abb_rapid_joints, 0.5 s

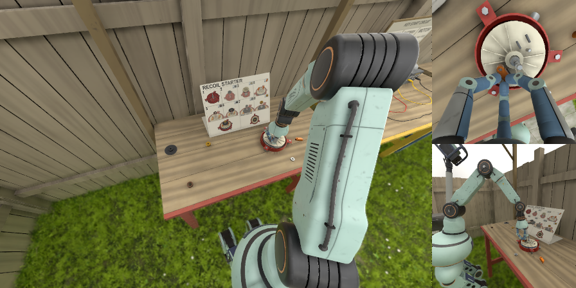R joints 30 30 107 5 28 118, 414 -269 860, 9 -10 -99, -88 -47 -3, 7, tips 0 -14 146, 10 6 145, -7 4 144. Torso joints 253. Base. Camera 44 187 1492, 56 -19 -81, -32 -95 0
MoveAbsJ [30.5,29.9,107.2,4.8,28.1,117.9], vmax, fine, tool0;
g_MoveTo 6.9;
Set_thumb [0.0,-14.5,145.6];
Set_index [10.2,5.7,144.9];
Set_middle [-6.9,4.3,144.1];
Set_torso [253.4];
Set_base [0.0,0.0,0.0];

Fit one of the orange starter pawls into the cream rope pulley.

MoveAbsJ [30.4,30.0,107.2,4.8,28.0,117.9], vmax, fine, tool0;
g_MoveTo 1.6;
Set_thumb [0.0,-11.8,144.6];
Set_index [8.2,4.6,143.9];
Set_middle [-4.8,3.3,144.0];
